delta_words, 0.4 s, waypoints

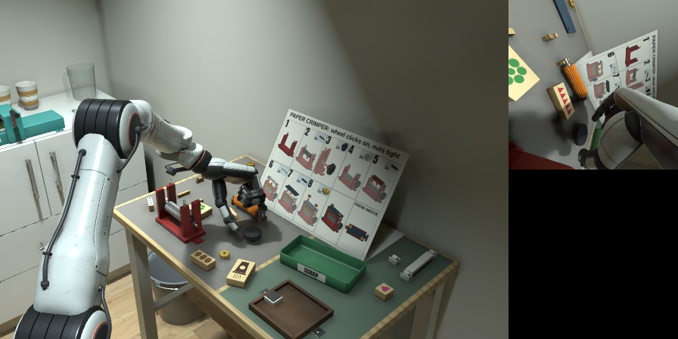R -16 772 1159, 37 80 -47, 78 0 62, 45, tips 21 21 176, 22 112 178, 9 62 105, -14 57 94, -30 55 84. Base. Camera 831, 0 47 88, 100 0 0

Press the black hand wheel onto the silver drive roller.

R right 1 down 6 cw 3 open 1t500500500i499500500m500500500r500500500l501500499 B500500500
